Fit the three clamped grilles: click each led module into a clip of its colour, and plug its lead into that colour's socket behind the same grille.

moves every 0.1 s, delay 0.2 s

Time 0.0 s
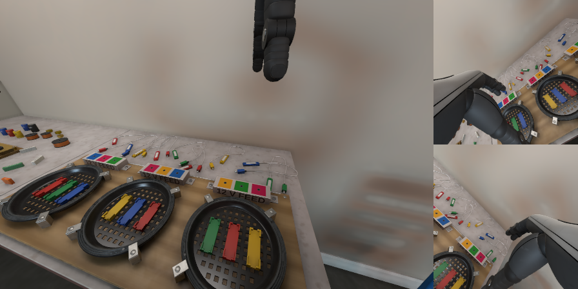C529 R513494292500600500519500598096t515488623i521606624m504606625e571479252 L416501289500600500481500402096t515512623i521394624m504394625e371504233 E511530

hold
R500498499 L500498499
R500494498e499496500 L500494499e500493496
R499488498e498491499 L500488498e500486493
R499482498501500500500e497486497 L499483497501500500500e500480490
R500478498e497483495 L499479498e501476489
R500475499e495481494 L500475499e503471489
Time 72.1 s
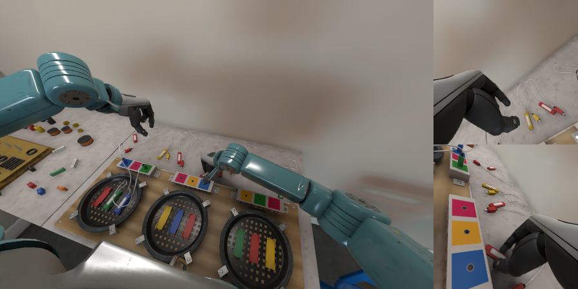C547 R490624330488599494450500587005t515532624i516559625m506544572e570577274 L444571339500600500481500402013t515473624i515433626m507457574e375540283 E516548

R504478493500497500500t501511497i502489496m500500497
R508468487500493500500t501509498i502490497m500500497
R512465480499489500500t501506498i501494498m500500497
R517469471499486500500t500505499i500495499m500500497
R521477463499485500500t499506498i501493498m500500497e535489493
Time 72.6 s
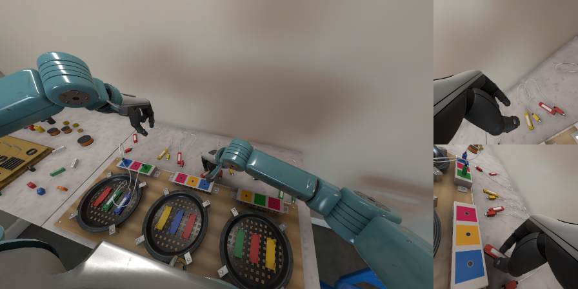C547 R493614326489599493444499583004t516533624i516560625m506544569e577573274 L444571339500600500481500402013t515473624i515433626m507457574e375539283 E516548

R525487459500486500500t500504499i500496499m500500497
R526495457499486499500t500498501i500502501m500500508
R521499464499488499500t500499502i500501502
R510500482t500500502i500500502m500500508
R502501496499498500500t500503501i500497501
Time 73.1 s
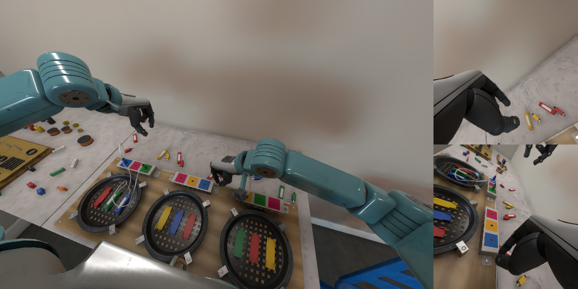C547 R505605305491599490425500566000t516538623i517554624m506543569e595570267 L444571339500600500481500402013t515473624i515433626m507457574e375539283 E516548

Rt499506500i500495500
R500500500t500504499
Rt500508497i501492497m500500499
Rt500505498i501494498m500500497
R497501509t500502499i500497499
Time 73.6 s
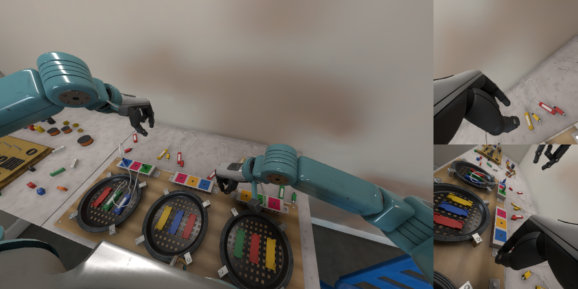C547 R506605303492599489423500563000t515541624i517552626m506544574e596570267 L444571339500600500481500402013t515473624i515433626m507457574e375540283 E516548

R493501520t500494500i499506500m500500499
R489503533t500488500i498514500m500500502
R486506542t500487500i498515500
R485513545501501501500i499511500m500500502
R485521542
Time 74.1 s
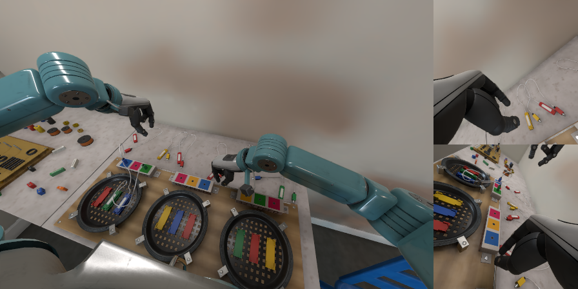C547 R501607318491599489423501563010t515529624i515564625m506544574e588568272 L444571339500600500481500402013t515473624i515433626m507457574e375540283 E516548

R489526532501501500500
R493527520
R497519510
R499508503
hold
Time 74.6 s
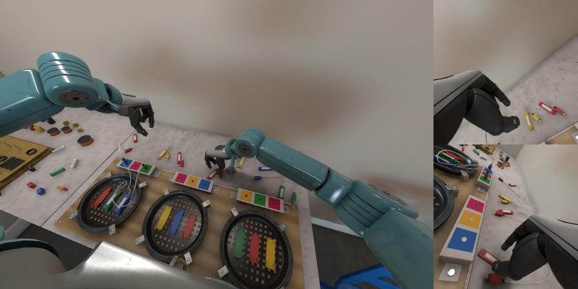C547 R497618331491599489423500564014t515527624i515567625m506544574e576571276 L444571339500600500481500402013t515473624i515433626m507457574e375540283 E516548

hold
R497505499
R494510497
R495513498499501500500
R498514499
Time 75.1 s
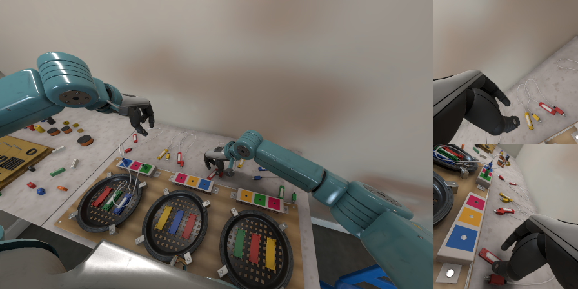C547 R495621330491599490424500565014t515527624i515567625m506544574e575572275 L444571339500600500481500402013t515473624i515433626m507457574e375539283 E516548

R500510500
Ri500497500
Ri500495500
hold
Ri501495500
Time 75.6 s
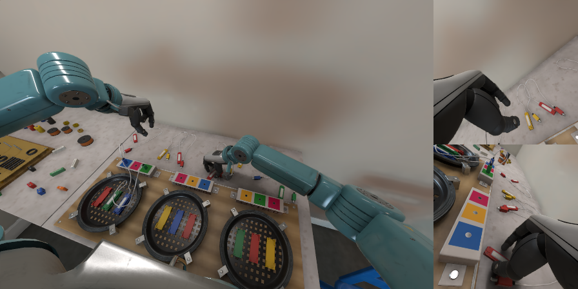C547 R495624330491599489424500565013t515526624i515565626m506544574e574573275 L444571339500600500481500402013t515473624i515433626m507457574e375540283 E516548

Ri501495500
Ri501495500
Ri500494500
Ri500494500
Ri501494500
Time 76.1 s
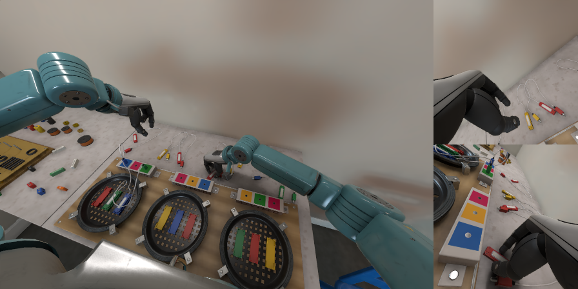C547 R495624330491599489424500565010t515526624i516558626m506544574e574573275 L444571339500600500481500402013t515473624i515433626m507457574e375540283 E516548

Rt500502500
Rt500506499i501495498m500500499
R501500499t501510498i501492496m500500497
R501490499t501513497i502489495
R501477499500499500500m500500497
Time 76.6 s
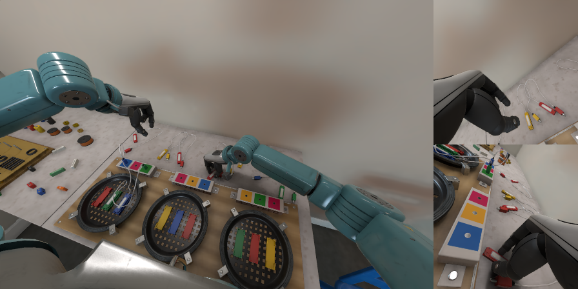C547 R495624330491599489424500565007t515527624i516555625m506544572e574573275 L444571339500600500481500402013t515473624i515433626m507457574e375539283 E516548

R503464494500496500500t501511498i501490497m500500497e512483507
R507460486500494500500t501507498i500494498m500500497
R514467474500493500500t501506499m500500497
R519478462499492500500t501507498i501492497m500500497
R522489456499492500500t501509498i501491497m500500497
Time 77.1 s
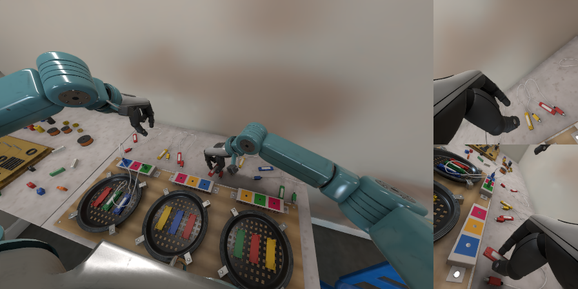C547 R499606321492599489418500558007t515527624i516555626m506544568e582567276 L444571339500600500481500402013t515473624i515433626m507457574e375539283 E516548

R523496454500492500500t501510498m500500497
R524500453499491500500t502511497i502490496m500500497
R524502452499491499500t501512497i502488496
R524502452499492500500m500501498
R523502453499492500500
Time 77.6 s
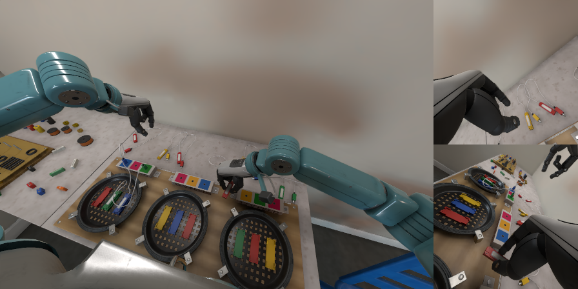C547 R512604296494599488411500545007t515528624i516555626m506544564e600568265 L444571339500600500481500402013t515473624i515433626m507457574e375539283 E516548

R523503453499492500500
R523505453499492500500e528494469
R522512456499492500500
R519518462499492500500
R514522472499494500500t502510498i502490496
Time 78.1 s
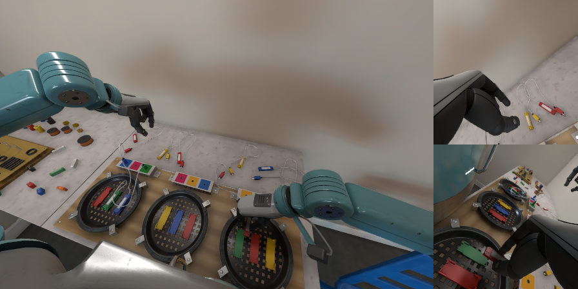C547 R524608272496599487405500531007t515528624i516555626m506545563e615567248 L444571339500600500481500402013t515473624i515433626m507457574e375539283 E516548

R508521484t501507499i501493498
R504513493500499499500t501506499i501495498m500500501
R501505498m500499502
Ri501494498m500499503
hold
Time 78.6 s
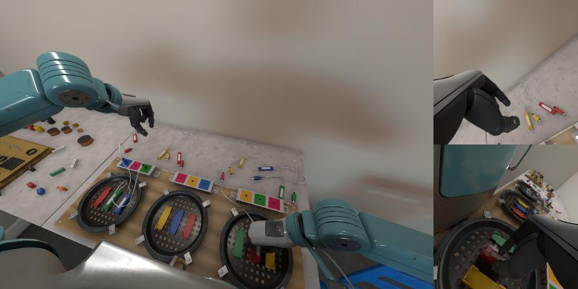C547 R527615265497599487404501527007t515527624i516555626m506544564e619568239 L444571339500600500481500402013t515473624i515433626m507457574e375539283 E516548

hold
hold
hold
hold
R498501501500501500500
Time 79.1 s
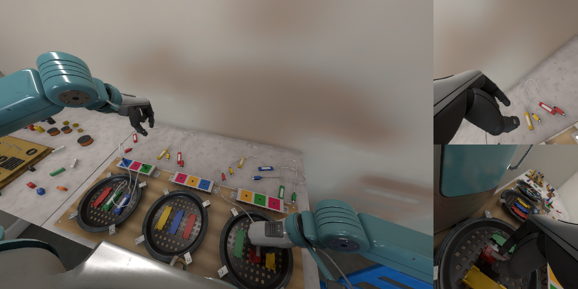C547 R527615265497599487404501527007t515527624i516555626m506544566e618568239 L444571339500600500481500402013t515473624i515433626m507457574e375539283 E516548

R497503502500502500500
R497504502500502500500
R497503502
R498504502500501500500
R499505501
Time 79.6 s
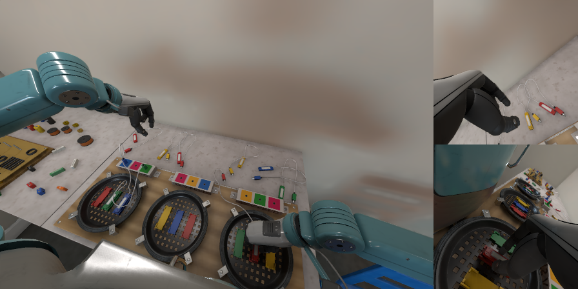C547 R526617266497599487405501530007t515527624i516555626m506544566e617570240 L444571339500600500481500402013t515473624i515433626m507457574e375539283 E516548

R500505500
R500504500
hold
Rt501507498
Rt501509498i501494498
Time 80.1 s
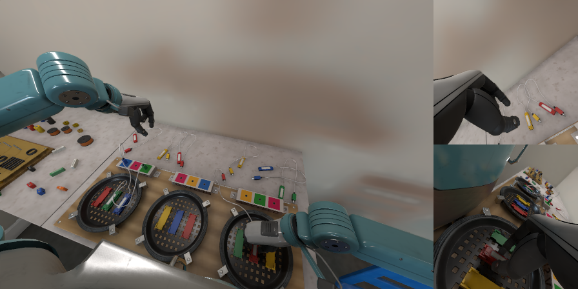C547 R526618267496599487405501530007t516527624i517554626m506544565e617571240 L444571339500600500481500402013t515473624i515433626m507457574e375539283 E516548

Rt501510498i501492498m500500499
R500502500t501514497i502489496
Rt502523493i504479491
R500504500t504535486i507469483
R500507500t504536485i507469482m500501499
R500509500t504537484i507468482m500501498
R500512500t504536485
R500514500t503536485i507468481
hold
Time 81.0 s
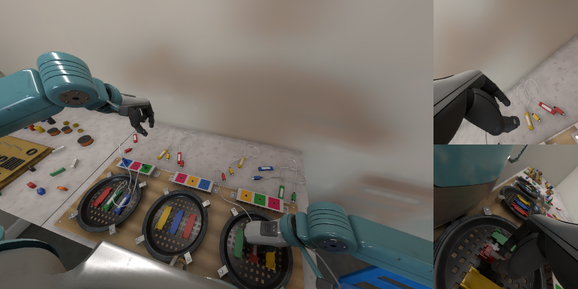C547 R525619267496599487405500530007t516526625i517551625m506545563e617571240 L444571339500600500481500402013t515473624i515433626m507457574e375540283 E516548

hold
R501507499t502529490i505476488
R502501499t500510498i501492497
R501500499t500499500i500500499
R500500500t500498500i500500499
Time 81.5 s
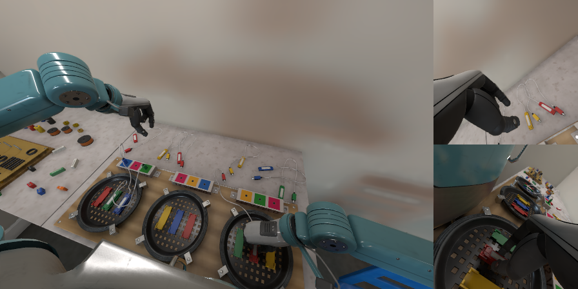C547 R526619266497599487405501530007t516526624i516552625m506545563e617571240 L444571339500600500481500402013t515473624i515433626m507457574e375540283 E516548

Rt500497500i500500499
Ri500501500
Rt500495500i499506500m500500502
Rt500497500i499514500m500501504
Rt499500500m500499506
R501498500t499504500i499508500m500499503 L502501500500501499500i500502500
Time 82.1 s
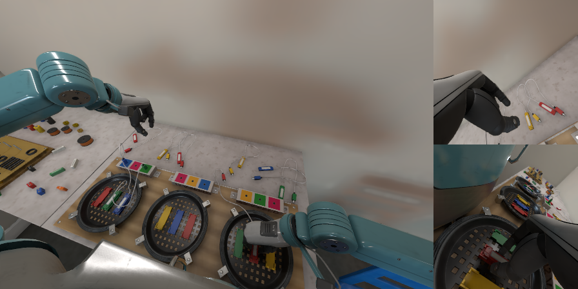C547 R526619266497599487405501530015t516521625i516557625m507545564e617571240 L444571339500600500481500402013t515473624i515433626m507457574e375539283 E516548

R505488501500502500500t500506500m500498505 L510505499499505497500t500496499i500506499
R509479504500504500500 L518509498498509494500t500499500i500501500
R513478509501506500500t500503500m500500505 L519510498498510494500t500499500
R517481514501508500500m500500502 L517509499499509494500i500498500
R519483517501509500500m500500502 L516508499499509495500
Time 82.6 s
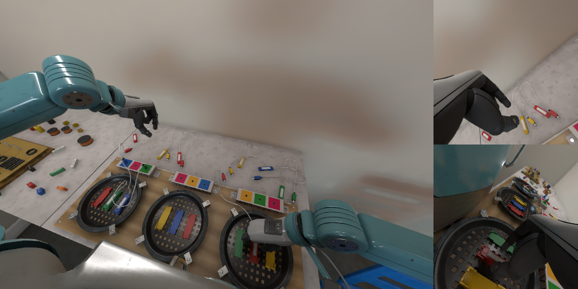C547 R529612268496599488406500535014t515526625i515568625m507543572e620567238 L451574338507600497471499404011t515472624i515436626m507457574e376541283 E516548

R519484517501509500500 L515508499498508495500
R521486514501509500500 L515508499498508495500
R525488512501510499500 L515508499498508495500
R526489511501510499500 L515508498498508495500
R527489510501510499500 L516509499497509495500
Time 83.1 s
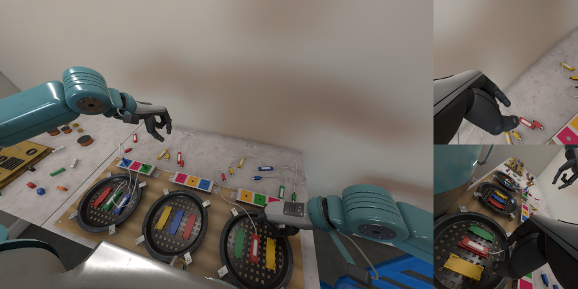C547 R540603277494599491414500551014t515527625i515567625m507543574e626558232 L459578337515599493456500410011t515472624i515435625m507457574e378545285 E516548

R536488510502513499500 L522511499496511494500
R546486510502517499500 L528514499495514492500
R548485507501519498500 L531515498494516492500
R546484506501519498500 L531516498494516492500
R544484507502519498500 L531516499493516492500
